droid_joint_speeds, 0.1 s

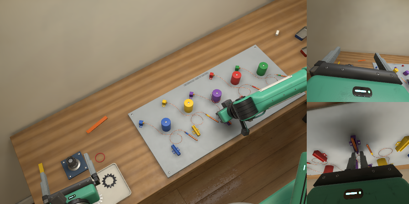R joints 84 45 -100 125 -130 77 -95, 538 -158 836, 47 1 -88, -4 100 -1, 14. L joints 12 70 39 132 -110 75 25, 482 456 1237, 97 -9 -24, -10 -99 -3, 110. Torso joints 557. Base. Camera 114 342 2018, 46 -21 -86, -51 -86 -7

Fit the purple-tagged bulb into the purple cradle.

[0.00, 0.00, 0.00, 0.00, 0.00, 0.00, 0.00, 0.87, 0.00, 0.00, 0.00, 0.00, 0.00, 0.00, 0.00, 0.00, 0.000, 0.000, 0.000, 0.00]
